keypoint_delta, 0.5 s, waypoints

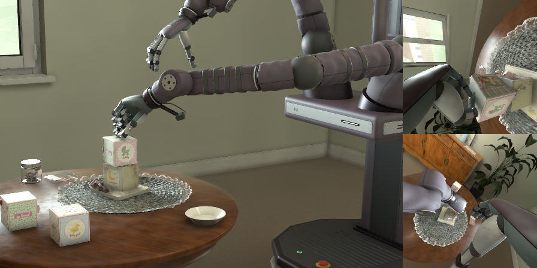R -80 231 2034, 0 100 0, -86 0 -51, 114, tips 15 -24 137, 21 109 141, 4 109 141, -13 110 136, -28 111 118. L -248 428 1884, -63 72 -31, 43 -1 -90, 0, tips 17 -33 122, 17 -50 123, 7 -36 74, -9 -33 64, -22 -33 58. Camera 604, 0 22 98, 100 -1 0

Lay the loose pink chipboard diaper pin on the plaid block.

R501500499499500500499500500 L500500500509500482491500518t499517500i498482500m500501504r500501503l500501504
